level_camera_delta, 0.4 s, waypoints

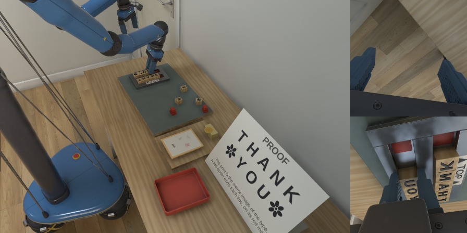R -134 769 1141, -29 95 -13, 44 0 -90, 27. L -252 658 1365, 9 100 3, -44 7 -89, 94. Camera 817, 0 70 72, 100 0 0

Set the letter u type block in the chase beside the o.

R499500499500500500510 L500500500
